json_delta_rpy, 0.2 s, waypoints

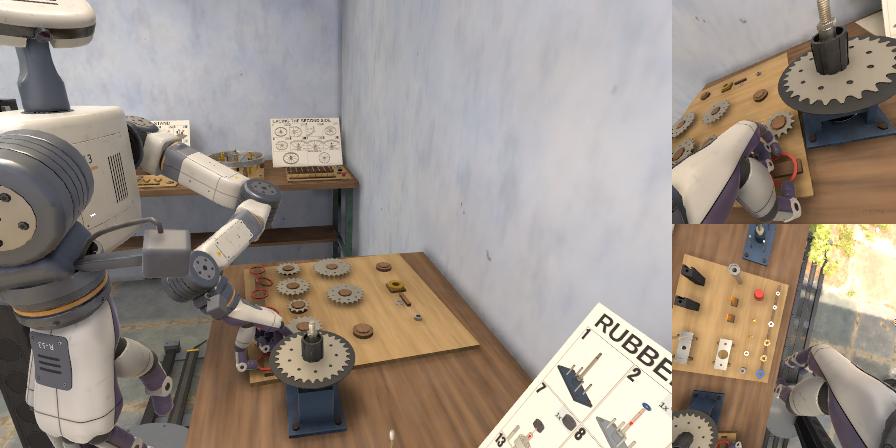R 451 -429 240, 15 68 -72, -12 -71 -69, 30, tips 23 57 117, 21 102 126, 4 103 125, -12 104 121, -28 102 103. L 465 -129 15, 11 -17 -98, -83 -55 0, 23, tips 16 -21 106, 16 -73 107, 6 -44 69, -10 -40 61, -21 -39 55. Base. Camera 640 -706 526, -8 93 -36, 100 9 0

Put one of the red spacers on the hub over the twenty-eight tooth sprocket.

{"right": {"position": {"x": -0.1, "y": 0.1, "z": 0.0}, "thumb": {"thumb_x": 0.0, "thumb_y": -0.1, "thumb_z": 0.0}, "index": {"index_x": 0.1, "index_y": 1.1, "index_z": -0.6}, "middle": {"middle_x": 0.0, "middle_y": -0.2, "middle_z": 0.0}, "ring": {"ring_x": 0.0, "ring_y": 0.2, "ring_z": 0.0}}, "left": {"position": {"x": 1.0, "y": 0.0, "z": 10.0}, "rotation": {"roll": 0.0, "pitch": -0.1, "yaw": 0.1}, "grip": 0.08, "thumb": {"thumb_x": 0.1, "thumb_y": -2.4, "thumb_z": -0.4}, "index": {"index_x": -0.2, "index_y": 2.2, "index_z": -0.5}, "middle": {"middle_x": 0.0, "middle_y": 0.0, "middle_z": -3.0}, "ring": {"ring_x": 0.0, "ring_y": -1.0, "ring_z": -2.0}, "little": {"little_x": 0.3, "little_y": -1.0, "little_z": -1.1}}, "base": {"forward": 0.0, "left": 0.1, "turn_left": 0.0}}
